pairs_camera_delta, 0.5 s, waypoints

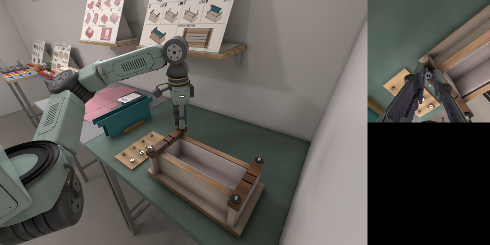R -9 0 624, 5 84 54, 22 52 -83, 16. Base. Camera 478, -5 -84 -54

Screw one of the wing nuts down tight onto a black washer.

position x=+0 y=+0 z=+0 rotation rx=-1.5 ry=-20.7 rz=-13.4 grip=+23 | base forward=+0 left=+0 turn_left=+0.0
